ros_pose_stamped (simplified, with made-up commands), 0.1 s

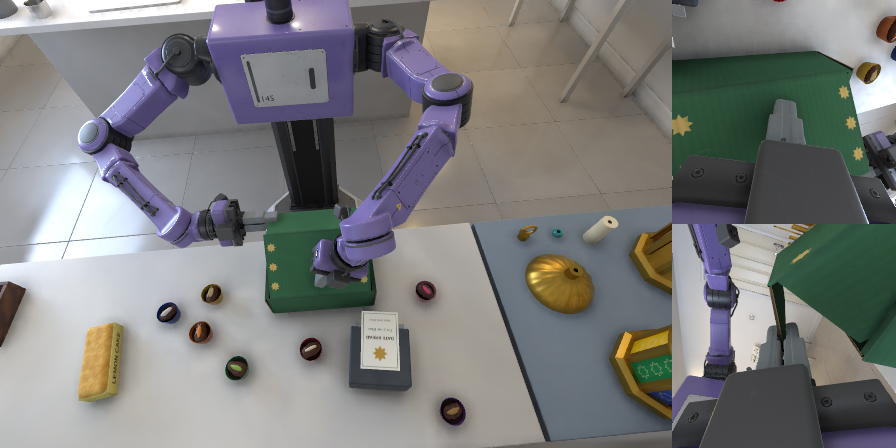R 473 -46 157, 0 100 0, 44 0 -90, 7. L 613 53 135, -6 -42 -91, -12 -90 42, 0. Base. Camera 885 91 777, -53 0 -85, 7 100 -4
right_pose: {position: {x: 0.4728, y: -0.0463, z: 0.1574}, orientation: {x: -0.688, y: -0.159, z: -0.158, w: 0.690}}
right_gripper: {position: 0.0070}
left_pose: {position: {x: 0.6126, y: 0.0534, z: 0.1353}, orientation: {x: 0.974, y: -0.066, z: -0.015, w: 0.216}}
left_gripper: {position: 0.0000}
base: {forward: 0.0000, left: 0.0000, turn_left: 0.000}

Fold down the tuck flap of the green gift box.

right_pose: {position: {x: 0.4732, y: -0.0463, z: 0.1570}, orientation: {x: -0.688, y: -0.159, z: -0.158, w: 0.690}}
right_gripper: {position: 0.0315}
left_pose: {position: {x: 0.6126, y: 0.0536, z: 0.1349}, orientation: {x: 0.974, y: -0.066, z: -0.016, w: 0.216}}
base: {forward: -0.0001, left: 0.0000, turn_left: 0.000}
